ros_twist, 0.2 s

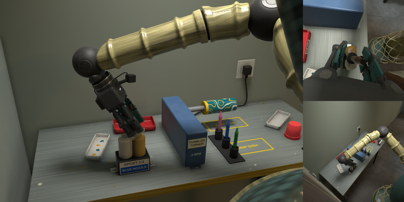R 697 -8 160, -21 -47 -86, -91 41 0, 45. Camera -46 263 613, 83 -37 -43, -41 -91 -1

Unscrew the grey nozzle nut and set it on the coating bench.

twist: {linear: {x: -0.015, y: 0.011, z: -0.002}, angular: {x: 0.01, y: 0.01, z: -2.08}}
gripper: {position: 0.045}
